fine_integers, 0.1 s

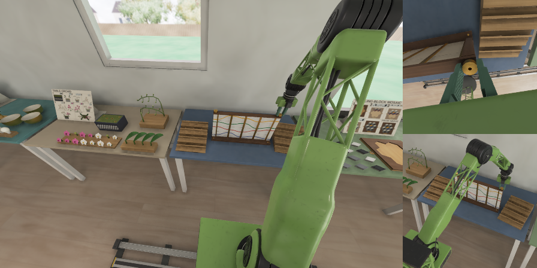R 861 -264 1012, 0 0 -100, 9 -100 0, 28. Base. Camera 21 204 1588, 71 8 -70, 11 -99 0
86108,-26407,101165,31375,1407,40,2849,0,0,0

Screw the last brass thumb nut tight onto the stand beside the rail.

86008,-26415,101167,31405,-238,40,4349,2,9,4
